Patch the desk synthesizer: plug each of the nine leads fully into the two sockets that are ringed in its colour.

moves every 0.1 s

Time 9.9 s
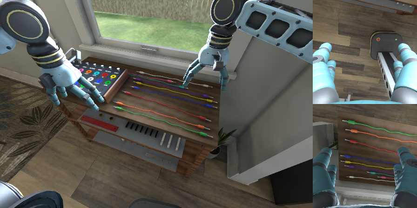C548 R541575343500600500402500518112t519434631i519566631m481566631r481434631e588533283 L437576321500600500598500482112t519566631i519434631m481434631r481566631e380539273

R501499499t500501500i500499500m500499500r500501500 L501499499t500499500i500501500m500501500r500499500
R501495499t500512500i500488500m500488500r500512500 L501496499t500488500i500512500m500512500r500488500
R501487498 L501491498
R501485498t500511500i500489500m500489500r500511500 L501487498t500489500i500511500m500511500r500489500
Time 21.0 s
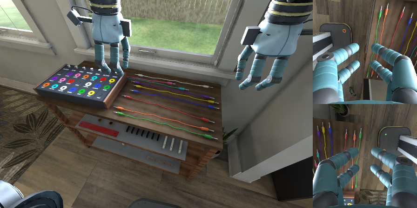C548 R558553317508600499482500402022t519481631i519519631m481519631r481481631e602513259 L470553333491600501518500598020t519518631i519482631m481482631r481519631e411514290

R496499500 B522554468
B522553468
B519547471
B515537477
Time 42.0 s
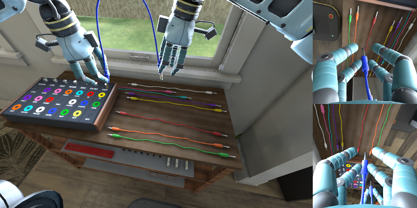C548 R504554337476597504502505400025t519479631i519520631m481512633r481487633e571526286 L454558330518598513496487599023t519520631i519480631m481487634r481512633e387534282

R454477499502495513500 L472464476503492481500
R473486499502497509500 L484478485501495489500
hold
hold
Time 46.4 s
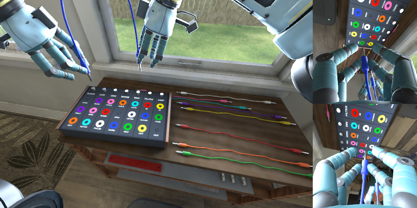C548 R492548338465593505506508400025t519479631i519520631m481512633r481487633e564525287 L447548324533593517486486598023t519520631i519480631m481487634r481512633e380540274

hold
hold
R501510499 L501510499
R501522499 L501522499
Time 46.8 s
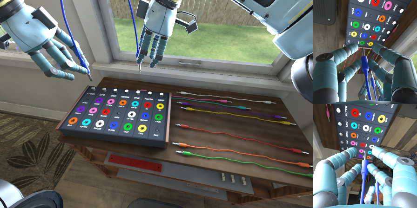C548 R491549338465593505506508400025t519479631i519520631m481512633r481487633e564525287 L447549324533593518486486598023t519520631i519480631m481487634r481512633e380540273

R502540499 L502540499
R501554500 L501554500499500500500
R501563499 L501563500
R501567500 L501567499
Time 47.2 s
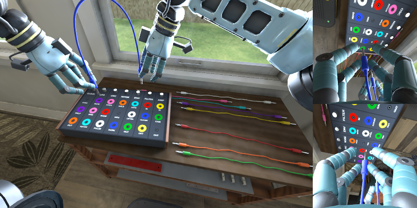C548 R491564338465593505506508400025t519479631i519520631m481512633r481487633e569532289 L447564325533593517486487598023t519520631i519480631m481487634r481512633e377546270

R501568499 L501568499
R501569499 L501568498500501499500
R501569499 L501568499
R501566500 L501566499
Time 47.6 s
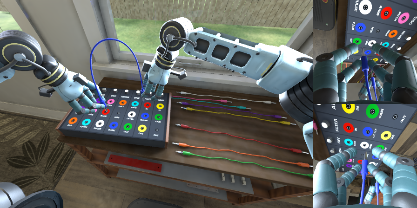C548 R491587338465593505506508400025t519479631i519520631m481512633r481487633e573542291 L447587325534593516487488598023t519520631i519480631m481487634r481512633e375553264

R501555499 L501556499499500500500
R501542499 L501542498
R502525499500500500500 L500525498
R502513499 L500512498
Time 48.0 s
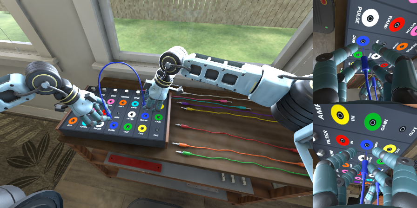C549 R492602338465593505506507400025t519479631i519520631m481512633r481487633e574550292 L448603325534593515487489599023t519520631i519480631m481487634r481512633e375555262

hold
hold
hold
hold
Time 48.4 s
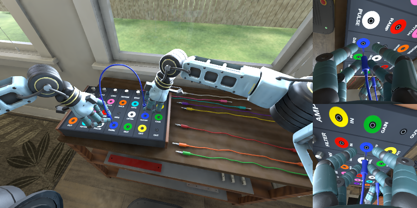C548 R492604339465593505506507400025t519479631i519520631m481512633r481487633e574550292 L447604325534593515487489599023t519520631i519480631m481487634r481512633e375555262

hold
R500505499500500499500 L501505500
R499511499 L501510501501500501500
R499515499 L501514502
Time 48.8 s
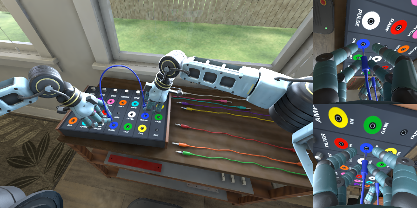C548 R492605339465594505506507400025t519479631i519520631m481512633r481487633e574551292 L448605325534593515487489598023t519520631i519480631m481487634r481512633e375555262

R499514499 L501513501
R500509498
L500504499
hold
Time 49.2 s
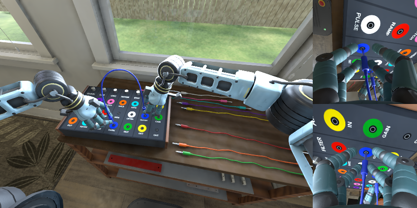C549 R491609338466594505506507400025t519479631i519520631m481512633r481487633e573552292 L448609325533593516487488598023t519520631i519480631m481487634r481512633e375555263

hold
R501500499
L501499499
R501502499 L501501499
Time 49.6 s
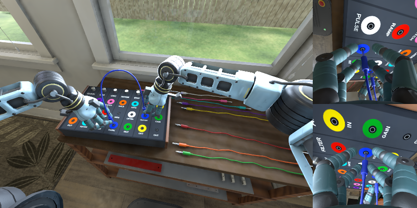C548 R491609338466594505506507400025t519479631i519520631m481512633r481487633e573552292 L447609325533593516487488598023t519520631i519480631m481487634r481512633e375556263

R501506499 L501505499
R500509499 L501509499
R500511499 L501511499
R501510499 L501510499
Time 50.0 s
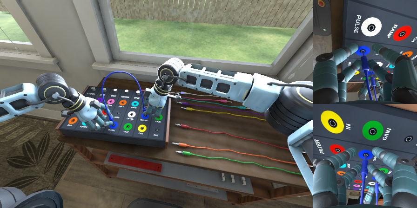C548 R491611339465594505506507400025t519479631i519520631m481511633r481487633e573554292 L448611326533593516487488598023t519520631i519480631m481488633r481512633e375556263

hold
Lm500503497r500496497
L500502500m500504496r500495496
hold
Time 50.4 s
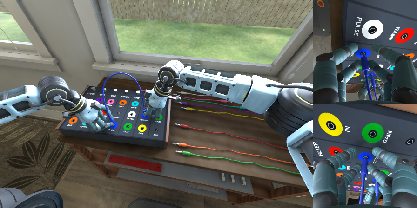C548 R491613339465594505506507400025t519479631i519520631m481511633r481487633e573554293 L448613326533593516487488598023t519520631i519480631m481487632r481513632e375556263

Lm500508495r500491495
Lm500512494r500488494
Rt500501500m500499498r500503498 Lm500509496r500491496
Rm500500499r500501500 Lm500503500r500498500
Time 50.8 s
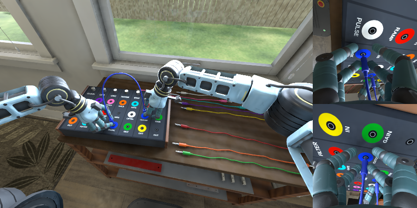C548 R491613339465594505506507400025t519479631i519520631m481512633r481487633e573554292 L447613326533593516487488598023t519520631i519480631m481487631r481512631e375556263

R500500499499500499500t500499500i500501500m500501500r500499500 L500498499499500500500t500499500i500501500m500500501r500501501
R499494499498499497500t500501500i500498500 L501492500496501503500t500498500i500503500
R498487499496498494500t500503500 L502486500492502505500
R498483500496498493500i500497500 L503481500490503506500i500502500
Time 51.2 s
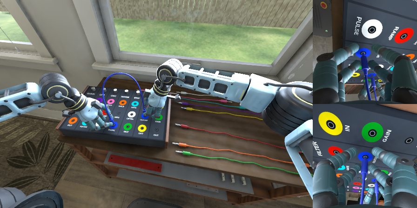C548 R491612339468595503507505400023t519480631i519519631m481514633r481485634e571553293 L447611326531594512488491599020t519518631i519482631m481485632r481514632e375555266

R498482500495498493500 L503481500490503506500m500501499
R499487500497499495500i500499500 L503486500
Rm500498500 L502492499496501503500m500501499
Rm500502499r500498499 Lm500496500r500505499
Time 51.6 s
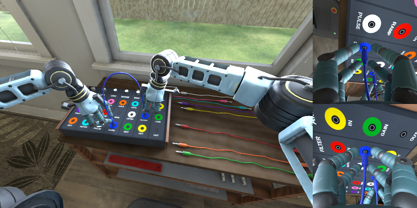C549 R490607339474596498509500400019t519483631i519518631m481513633r481485633e566551293 L448607326526596503491500600019t519518631i519483631m481486631r481514632e378553271

Rm500507499r500495499 Lr500504499
Rm500506498r500496498 Li500499500
Rt500501500i500499500m500501499r500501499 Lt500499500i500501500m500501500r500499500
Rt500505500i500495500m500492499r500508499 Lt500495500i500504500m500506499r500495500
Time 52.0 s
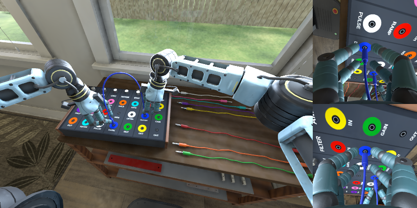C549 R490607339474597498509500400019t519483631i519518631m481518632r481482632e566551293 L448606326526597502491500600019t519518631i519483631m481483632r481517631e378553272

R501500498m500494499r500507499 L501500499
Rt500505500i500495500m500494499r500507499 L501501499t500495500i500504500m500506500r500495500
Rt500505500i500495500m500495500r500506500 Lt500495500i500504500m500505500r500495500
Rt500505500i500495500r500505500 Lt500495500i500504500m500504500r500495500
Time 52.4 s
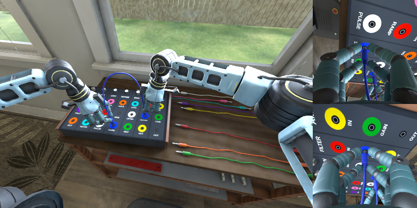C549 R490607339474597498509500400007t519489631i519512631m481511631r481490631e566551293 L448607326526597502491500600008t519512631i519487631m481490631r481511631e378553272

Rt500505500i500495500m500501500r500500499 Lt500495500i500504500m500505500r500495500
R501502499t500505500i500495500m500501500r500500499 L500502499t500495500i500504500m500500499r500500499
R501506499t500505500i500495500 L500506499t500495500i500504500m500500499r500500499
R501510499t500505500i500495500 L500510499t500495500i500504500m500500499
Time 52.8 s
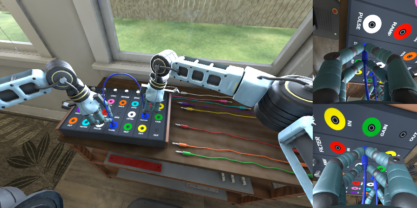C548 R490608339474597498509500400000t519494631i519508632m481511631r481490631e566551293 L448607326526597502491500600000t519506631i519491631m481490631r481511631e378553272

R501512499t500506500i500494500 L501512499t500495500i500505500
R501514499i500493499 L501514499t500495499m500499500
R501516500t500504497i500493496m500495498r500504498 L500516500i500507499r500501500
R500515500t500504497i500492496m500494498r500505499 L500516500t500496498i500505498m500502500r500498500
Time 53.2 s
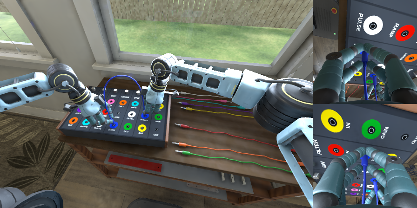C548 R490611339473596499509501400000t519496633i519508633m481511631r481489630e566553294 L448610327527596503491500600000t519504632i519492633m481489630r481511630e378554273

Rr500505499 Lt500495497i500508496m500504499r500496499
Rt500504498i500493496r500505499
Li500507496
Rt500503498i500494497 Li500506497
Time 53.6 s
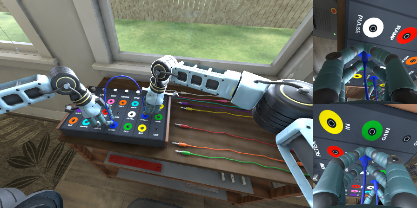C548 R490612340473596499509501400000t519495632i519507632m481511631r481489630e566553294 L448612327527596503491500600000t519504631i519492632m481490630r481511630e378554273

Ri500494497 Lt500496498
Rr500505499 Li500506497
R501503499t500498499i500499498m500498499r500502499 L500502499t500502499i500501498m500501500r500499500
R501500499t500491500i500507499m500503500r500496500 L501500499t500510500i500494499m500496501r500503500
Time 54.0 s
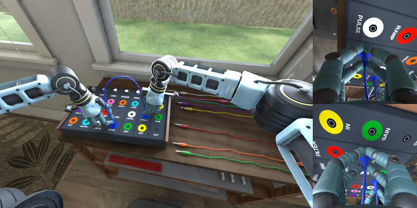C548 R490612340473596499509501400000t519494631i519507631m481511631r481489630e566553294 L448612327527596503491500600000t519504631i519492631m481490630r481511630e378554273

R500499499t500487500i500512500m500507501r500493501 Lt500514500i500490500m500493501r500506501
Rr500493501 L501500499t500512500m500493501r500507501
Rm500506500r500494501 Lm500493501r500506501
R501497498i500503500m500503500r500497501 L501497498m500497501r500503500
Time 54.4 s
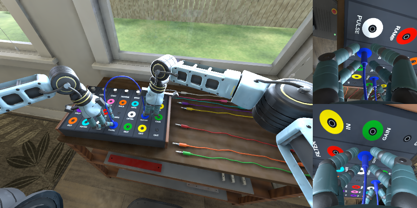C549 R490611339474597498509500400020t519482631i519518631m481517631r481483631e566553293 L448612326526597502491500600019t519518631i519483631m481483631r481517631e378553272

R501492498m500501500r500499500 L501492498m500499500r500501500
R501487499 L500486499
R501484499t500501500i500499500r500501500 L500483499t500499500i500501500m500501500r500499500
R501484499 L501482499
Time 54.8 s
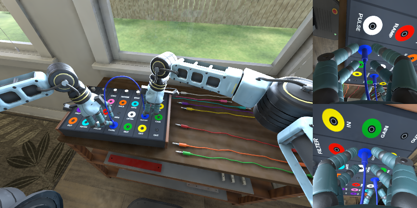C549 R490608339474597498509500400021t519481631i519519631m481518631r481482631e566551293 L448608326526597502491500600021t519519631i519482631m481482631r481518631e378553272

R501488499 L501487499
hold
hold
hold
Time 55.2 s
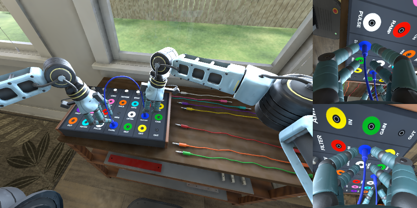C549 R490606339474597498509500400019t519482631i519518631m481518631r481483631e566550293 L448605326526597502491500600019t519518631i519483631m481482631r481517631e378553272

R500498499t500499500i500501500r500499500 L501498499t500501500i500499500m500499500r500501500
R500490499 L501490499
R500478499500500499500 L501478499
R501460499500500498500 L501460499500500502500
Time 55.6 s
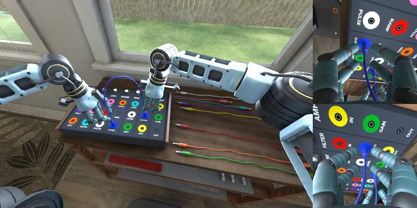C549 R490600339475597498509500400021t519481631i519519631m481518631r481482631e565547293 L448599326525597502491500600020t519519631i519482631m481482631r481518631e378552272

R500444498500500496500 L501445499500501504500
R500432498501500495500 L501433499500501506500
R500426498501500494500 L501426499499500506500
R500423498501500494500 L501423498499500506500e515472521
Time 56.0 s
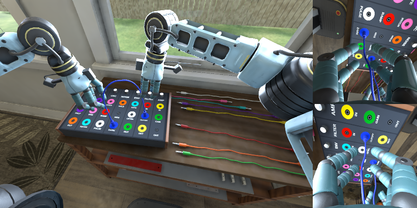C549 R490580339480598499508501400021t519481631i519519631m481518631r481482631e562539292 L448580326520598502491500600021t519519631i519482631m481481631r481518631e380548276

R500423498500500493500 L502422498499500507500e518468522
R499425497500500493500 L502423498499500507500e520466521
R500429497500500494500 L502428498499500506500e522467520
R500442497500500495500 L502441498499500505500
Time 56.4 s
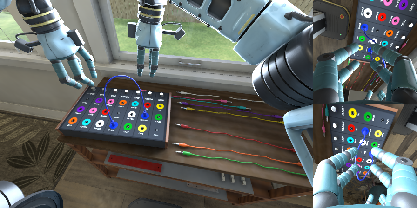C549 R490556339487599499508500400021t519481631i519519631m481518631r481482631e550527288 L448556326513599501491500600021t519519631i519482631m481481631r481518631e386538283

R500457497 L502456498500501504500
R500475498501500498500 L501474499
R501488498 L501487499
hold
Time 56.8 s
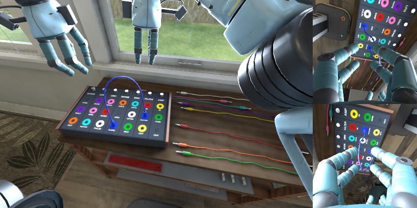C548 R490548339489599499509500400021t519481631i519519631m481518631r481482631e540523284 L448548326511599501492500600021t519519631i519482631m481481631r481518631e390532286

hold
hold
hold
hold
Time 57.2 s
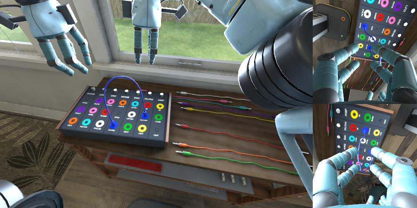C549 R490548339490599499508500400021t519481631i519519631m481518631r481482631e540523284 L448547326511599501492500600021t519519631i519482631m481481631r481518631e390532286

hold
hold
B500499500
B498494500
B494484500
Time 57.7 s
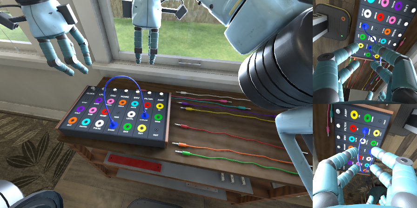C549 R490548339490599499508500400021t519481631i519519631m481518631r481482631e541523283 L448548326511599501492500600021t519519631i519482631m481481631r481518631e390532285

B490472500
B486462500
B483454500
B481447500
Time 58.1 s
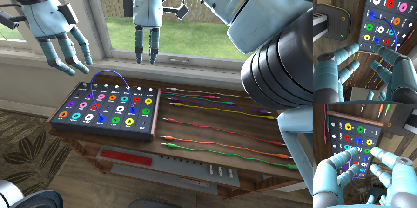C549 R491547339489599500508500400021t519481631i519519631m481518631r481482631e539523285 L449547325510599501492500600021t519519631i519482631m481481631r481518631e388532287

B480442500
B478439500
B478438500
B478440500
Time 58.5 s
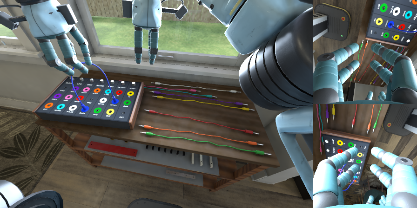C548 R490548339489599500508500400021t519481631i519519631m481518631r481482631e537523285 L448547326511599501492500600021t519519631i519482631m481481631r481518631e387532287

B480443500
B481448500
B484455501
B487464500
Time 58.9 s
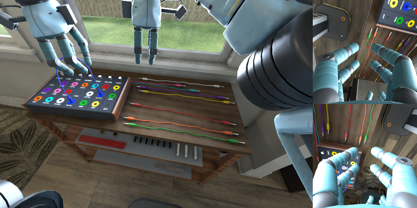C548 R490548339489599500508501400021t519481631i519519631m481518631r481482631e537523285 L448547326510599501492500600021t519519631i519482631m481481631r481518631e387532287

B491473500
B494484500
hold
hold
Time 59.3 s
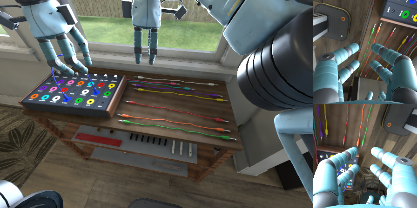C548 R490548339489599500508501400021t519481631i519519631m481518631r481482631e539523284 L448547326510599501492500600021t519519631i519482631m481481631r481518631e389532286

hold
hold
hold
R511506497500501497500 L507498507501503504500i500499500r500501500
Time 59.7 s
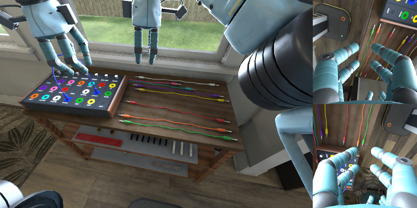C548 R491548339490600500508500400021t519481631i519519631m481518631r481482631e541523284 L448547326510600501492499600021t519519631i519482631m481481631r481518631e390532286

R518514498500501493500 L510500520501506508500e519487515
R531528500500502487500 L516502539502512515500e535474522
R544538502499503482500 L523506554503517521500e551463526
R555546501499504478500 L527517563505519525500e561460525
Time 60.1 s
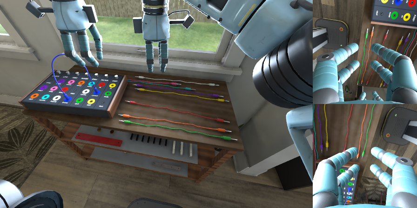C549 R501557339504600499506499400021t519481631i519519631m481518631r481482631e548524286 L453549339494600502506498600022t519519631i519481631m481481631r481519631e400525292

R560551501499505476500e531506506 L527530565505520526500e565466523
R562554500499505475500e527504504 L522547557506517524500e556483522
R562555501499505474500e520502502 L516560548505515520500e545502522
R562555501499505474500 L513571538505512516500e534516524
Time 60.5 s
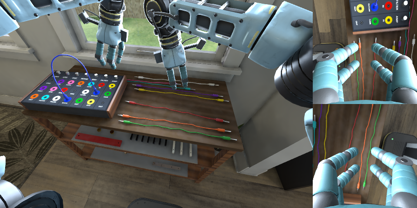C549 R520575340532595497500497400021t519481631i519519631m481518631r481482631e557526288 L459564357470595509525499597022t519519631i519481631m481481631r481519631e417518299

R563554501499505473500 L511577532504511513500e527527525
R563554502499505474500 L511577528503510511500
R563555502499505474500 L511573525503509510500
R563555502499505474500 L509559519503507508500
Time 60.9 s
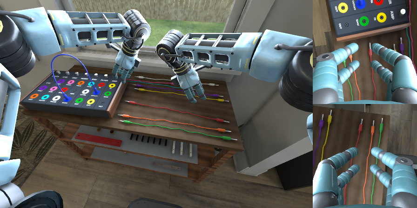C549 R544595341560580493492497400021t519481631i519519631m481518631r481482631e562533290 L463590368458590516535500594022t519519631i519481631m481481631r481519631e429529308

R563555501500504474500 L507544513502505506500
R560553501500504474500 L504526507
R556549501500504476500
R545540501500503480500 L501504500501501500500
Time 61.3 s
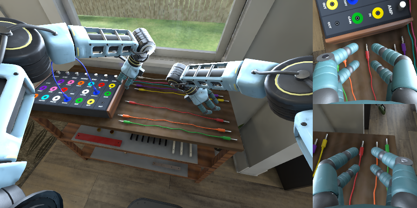C549 R561609341577563489487499401021t519481631i519519631m481518631r481482631e562540292 L463597370456588517538501593022t519519631i519481631m481481631r481519631e431532310

R533529501500502486500
R519517500
R509507500501500496500
hold
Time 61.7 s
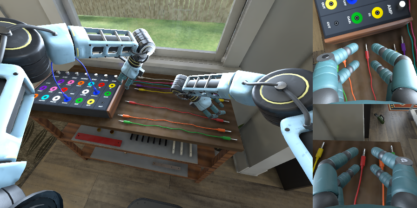C549 R568615342583555488486500401021t519481631i519519631m481518631r481482631e561547293 L464597370457588518538500592022t519519631i519481631m481481631r481519631e431532310

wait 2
R500500499
L500499499
R499500499 L499499499
hold
R499500499
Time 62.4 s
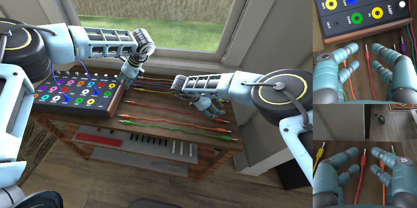C549 R568615342583555489486500401021t519481631i519519631m481518631r481482631e561547293 L463597370457588518538500592022t519519631i519481631m481481631r481519631e431532310

hold
hold
hold
R507507499499501495500
R515515499498502490500
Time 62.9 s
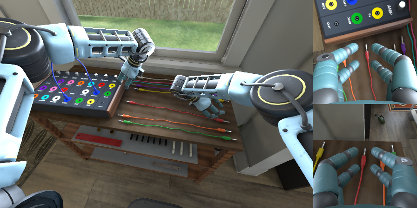C549 R569616342584553488485500401021t519481631i519519631m481518631r481482631e559550294 L463597370457588518538500592022t519519631i519481631m481481631r481519631e431532310

R522526499497502484500e487545501 Le502502501
R525533499497502482500e486559498
R520534498498501485500e487558495
R512529497e489547494
